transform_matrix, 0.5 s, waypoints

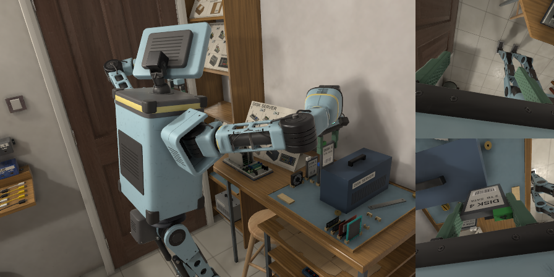R 462 -439 255, 0 -1 -100, -100 8 0, 70. L 312 410 348, 0 0 -100, 0 -100 0, 110. Base. Camera -476 -1079 791, 50 78 -39, 81 -57 -12
right matrix: -0.079 -0.997 0.001 0.462 -0.997 0.078 -0.010 -0.439 0.010 -0.002 -1.000 0.255; gripper: 0.070
left matrix: 1.000 0.001 0.000 0.312 0.001 -1.000 0.001 0.410 0.000 -0.001 -1.000 0.348; gripper: 0.110
base: 0.000 0.000 0.000

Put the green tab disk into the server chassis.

right matrix: -0.078 -0.997 0.001 0.460 -0.997 0.078 -0.005 -0.247 0.005 -0.001 -1.000 0.254; gripper: 0.059
left matrix: 1.000 0.001 0.000 0.312 0.001 -1.000 0.000 0.410 0.000 0.000 -1.000 0.348
